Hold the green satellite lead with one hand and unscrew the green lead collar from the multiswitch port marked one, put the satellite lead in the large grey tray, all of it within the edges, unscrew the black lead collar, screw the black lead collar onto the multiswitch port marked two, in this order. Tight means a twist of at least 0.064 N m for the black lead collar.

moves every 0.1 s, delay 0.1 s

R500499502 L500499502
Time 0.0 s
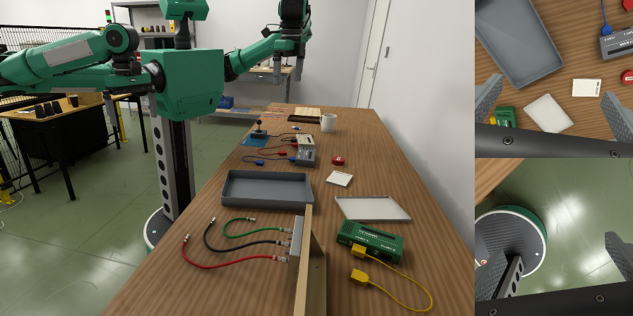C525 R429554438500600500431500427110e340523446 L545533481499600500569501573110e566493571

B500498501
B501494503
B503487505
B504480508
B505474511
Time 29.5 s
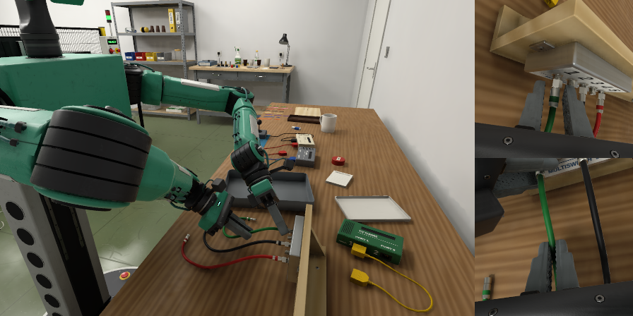C525 R512615387578562490476514404006e466528317 L534607380546572448476454415020e506548499

L499500503555499484500
L499498503554499484500
L499497502550499486500
L500497501544499488500
L501497500533499491500
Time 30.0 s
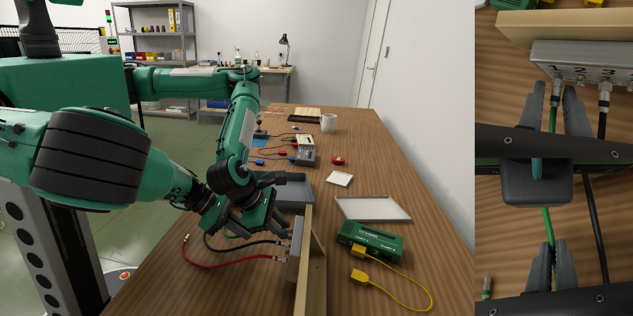C525 R512615387578562490476514404006e466528317 L535607382566572522477547415020e506530455

R499499501 L501498499521500494492
L500500499509500497500
L499500500501500499494
L499500500495500501500
L499500500491500503500
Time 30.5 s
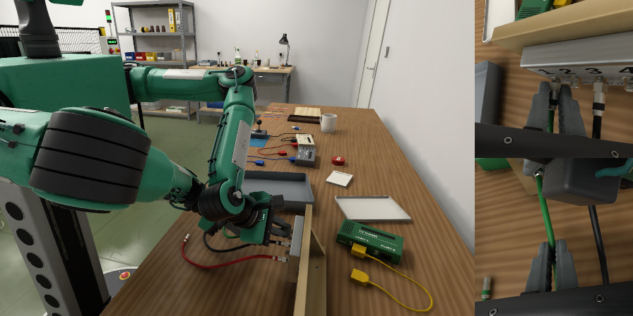C525 R512615387578562490476514404006e466528317 L536607382569564534480562424010e503530447

L499500500482500506500
L499501499472500508496e513503547
L499501499463500511500
L499501498459500513500
L499501498457500513500
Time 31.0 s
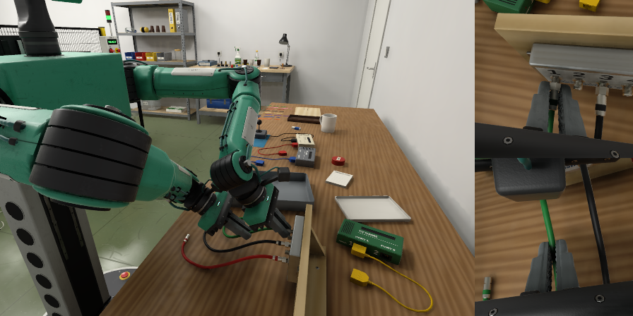C525 R512615387578561490476514404006e466528317 L535607381557581492473509404010e509534474

L499500497456499513500
L499500497456499513500
L499499497456500513500
L499498497456500514500
L499498497457499514500
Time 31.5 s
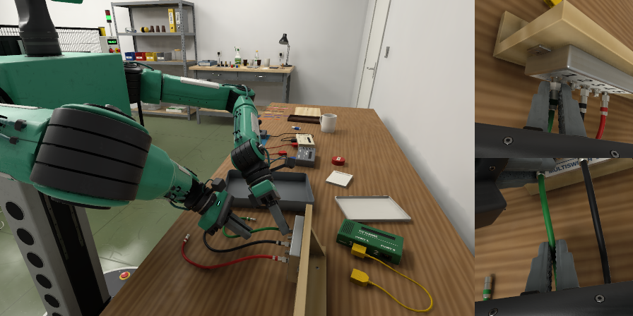C525 R512615388578561490476514404006e466528317 L535606380540558429480430432010e501558509

L499497498460499513500
L499497498465500511500
L500498499474500508500
L500499500484499505510
L500499500493499503500
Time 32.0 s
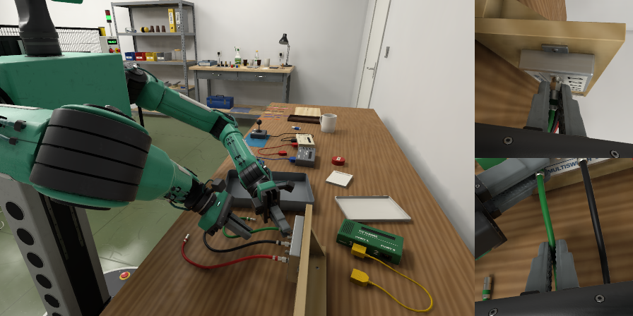C525 R512615387578562490476514404006e466528317 L535605380534517408493402479012e486584517

L499500499500500501500
L498499499506500498500
L497500500511500496500
L497501500522500494500
L497501500533500491500e539437486
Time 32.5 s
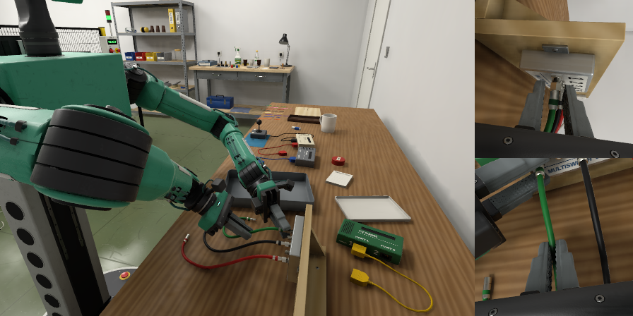C525 R512615387578562490476514404006e466528317 L535606380535529411490407465020e490578517

L498501501543500487500e540431471
L496503502551500485500
L497501503554500485500
L498500503555499485500
L499500503555499484500
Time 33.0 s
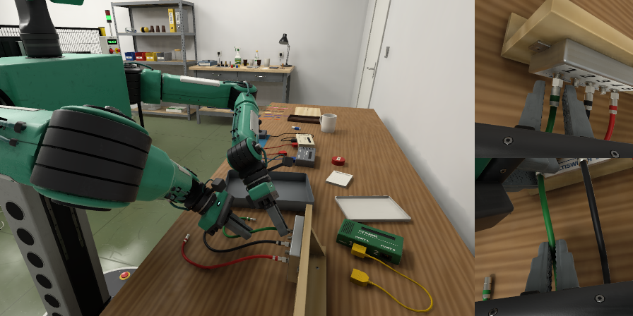C525 R512615387578562490476514404006e466528317 L534607381550579464475474407020e508542491

L499499503554500484500
L499497502550499486500
L500497501544499488500
L501498500532499491500
L501498499520500494492
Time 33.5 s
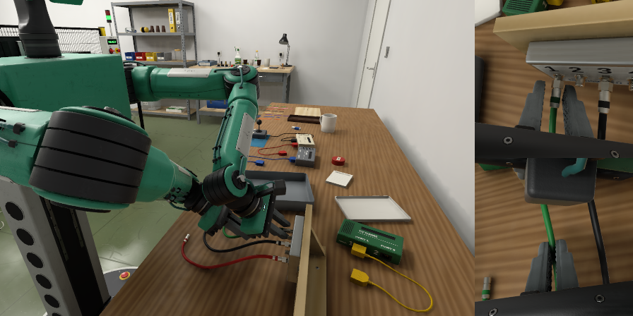C525 R512615387578562490476514404006e466528317 L535607382568567530479557420020e504530450

L500499499510500497500
L499500500502500499494
L499500500495500501495
L499500501490500503500
L499501500481500506500
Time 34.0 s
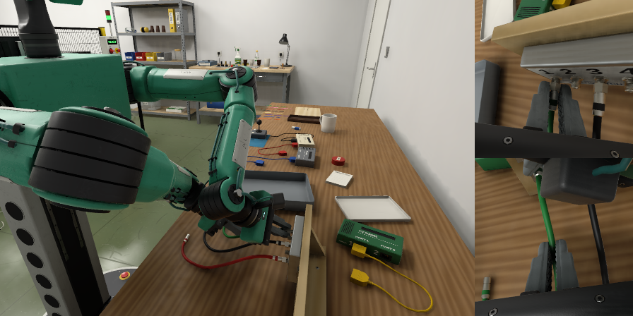C525 R512615387578561490476514404006e466528317 L535607382568566531479558421010e504531449

L499501499472500508496e512502544
L499502499464500511500
L499501498459500513500
L499501498456500513500
L499500498456500513500
